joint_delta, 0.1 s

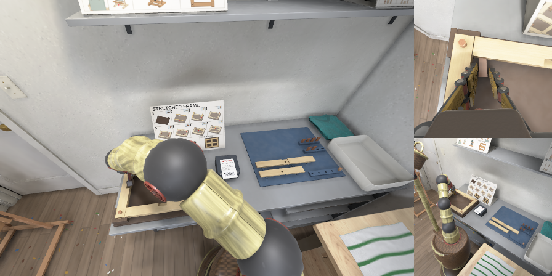R joints -56 25 25 82 -25 32 56, 489 558 858, 36 12 -93, 33 -94 0, 26. Torso joints 121. Base. Camera 54 197 1610, 66 -1 -75, -1 -100 0

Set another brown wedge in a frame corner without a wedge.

R498496496507529515487501 B500500500
